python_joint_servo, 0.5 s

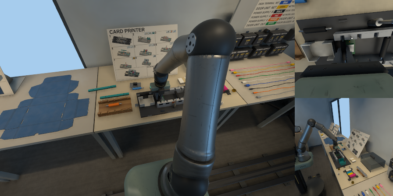R joints 18 29 16 114 -12 38 5, 502 -40 49, 0 0 -100, 0 -100 0, 14. Torso joints 445. Base. Head -11 50. Camera 8 135 671, 62 -13 -77, -20 -98 0
arm.servo_j([0.313, 0.503, 0.274, 1.990, -0.211, 0.672, 0.092])
arm.gripper.move(0.014)
torso.move(0.445)
base.move(0.000, 0.000, 0.000)
head.move(-0.200, 0.880)

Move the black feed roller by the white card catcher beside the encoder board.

arm.servo_j([0.316, 0.489, 0.279, 1.984, -0.204, 0.691, 0.086])
arm.gripper.move(0.024)
